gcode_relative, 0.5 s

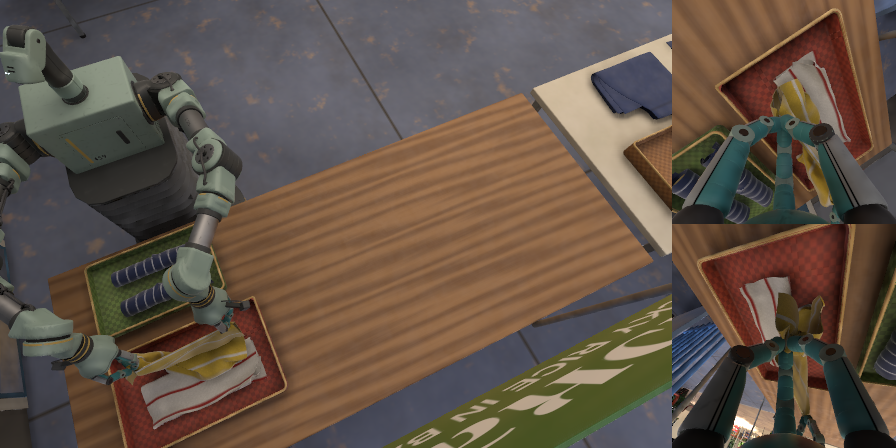R 709 -115 174, 31 14 -94, -74 65 -15, 4, tips 0 -7 148, 10 7 147, -8 7 147. L 702 140 175, 29 0 -96, 96 1 29, 0, tips 0 2 147, 2 -8 147, -8 -4 143. Base. Camera 938 344 1203, -34 15 -93, 40 92 1

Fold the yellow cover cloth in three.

T1 G91 G1 X-34.6 Y-0.2 Z-29.3 A3.1 B10.1 C-0.8 S13.8
T2 G91 G1 X-31.9 Y-0.5 Z-29.2 A-0.6 B8.9 C0.0 S14.3
